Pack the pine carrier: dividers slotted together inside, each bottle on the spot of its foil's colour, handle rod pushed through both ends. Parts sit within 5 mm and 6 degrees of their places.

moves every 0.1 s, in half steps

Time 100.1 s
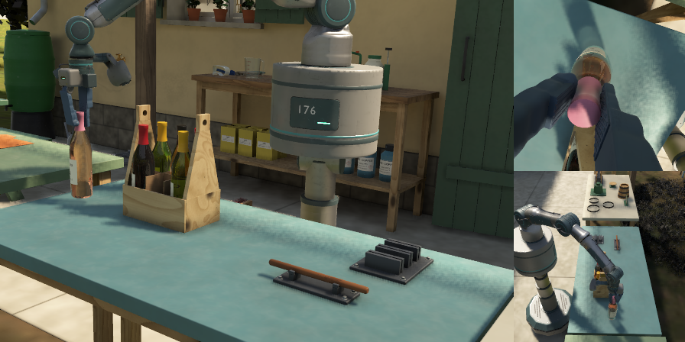C514 R385577673501600500558499581024e465463698

R527414469
R540414450
R553422432
R561432425
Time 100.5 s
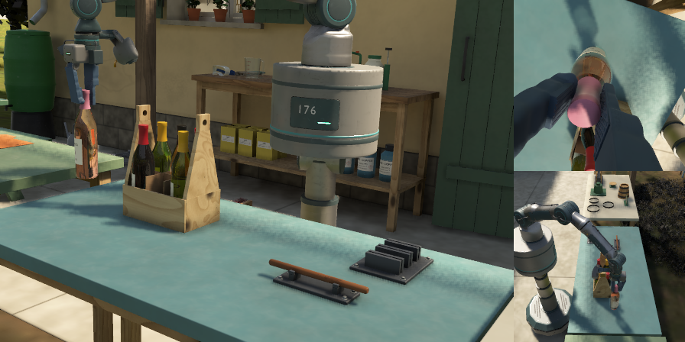C514 R393559662500600500558500581024e472449693

R565444423
R567450423
R573456423
R577460425
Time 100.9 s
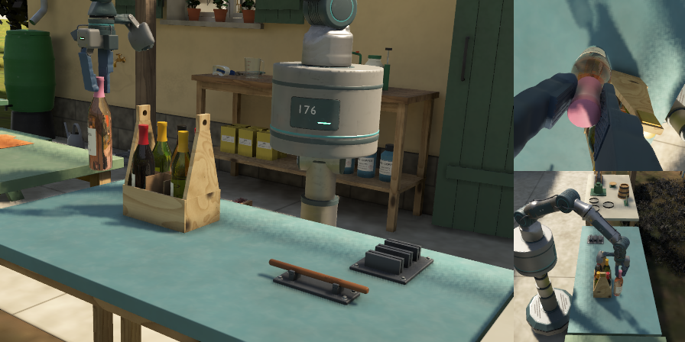C514 R407550645500600500558500581024e481439685

R585466432
R591470440
R600478458
R605488483
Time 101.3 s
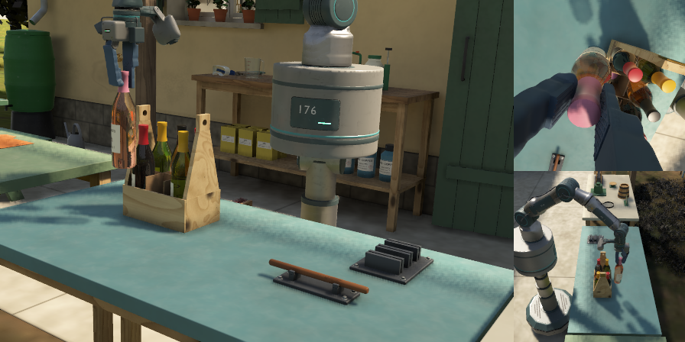C514 R427545632500600500558500581024e492429680

R601500516
R588508540
R564510549
R540508540
